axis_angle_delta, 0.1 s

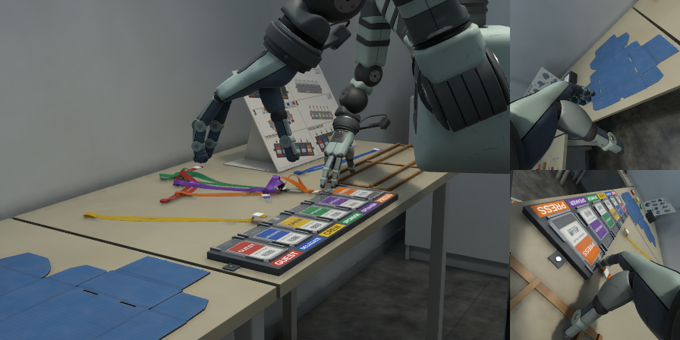R 281 -368 25, -2 -4 -100, 37 93 -5, 81, tips 11 -23 97, 15 88 104, 4 120 94, -8 34 55. L 328 457 271, 0 0 -100, -100 0 0, 81, tips 13 10 103, 18 -89 104, 3 -90 105, -11 -90 102. Base. Camera 173 1155 427, 20 -95 -24, -98 -20 -2

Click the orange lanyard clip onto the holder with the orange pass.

right position: -0.8 0.8 -0.3; rotation: -0.18 0.89 0.42 0.3; thumb: 0.0 0.0 0.0; index: 0.3 -0.2 0.1; middle: 0.0 0.0 0.0; ring: 0.0 0.0 0.0
left position: 0.0 0.0 0.0
base: 0.0 0.0 0.0
